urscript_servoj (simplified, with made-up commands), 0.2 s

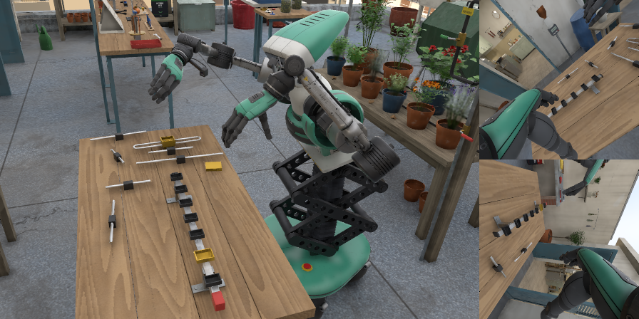R joints 125 21 -76 80 89 -47 -46, 668 97 287, 78 16 -61, -11 99 12, 96, tips 15 -12 123, 21 106 124, 4 106 125, -13 107 122, -28 104 102. L joints 151 87 -85 111 94 -100 24, 451 391 264, 0 0 -100, -100 0 0, 96, tips 15 12 123, 21 -106 124, 4 -106 125, -13 -107 122, -28 -104 102. Torso joints 101. Base. Camera 727 1309 758, -23 -83 -51, -97 25 3
right: servoj([2.1856, 0.3580, -1.3335, 1.3902, 1.5472, -0.8153, -0.7987])
right: rq_move(0)
right: set_thumb([0.015, -0.012, 0.123])
right: set_index([0.021, 0.106, 0.124])
right: set_middle([0.004, 0.106, 0.125])
right: set_ring([-0.013, 0.107, 0.122])
right: set_little([-0.028, 0.104, 0.102])
left: servoj([2.6416, 1.5160, -1.4771, 1.9334, 1.6398, -1.7384, 0.4232])
left: rq_move(0)
left: set_thumb([0.015, 0.012, 0.123])
left: set_index([0.021, -0.106, 0.124])
left: set_middle([0.004, -0.106, 0.125])
left: set_ring([-0.013, -0.107, 0.122])
left: set_little([-0.028, -0.104, 0.102])
set_torso([0.101])
set_base([0.000, 0.000, 0.0000])

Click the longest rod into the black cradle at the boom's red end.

right: servoj([2.1893, 0.2981, -1.3107, 1.2560, 1.6902, -1.0273, -0.7173])
left: servoj([2.6395, 1.5160, -1.4787, 1.9329, 1.6393, -1.7362, 0.4231])
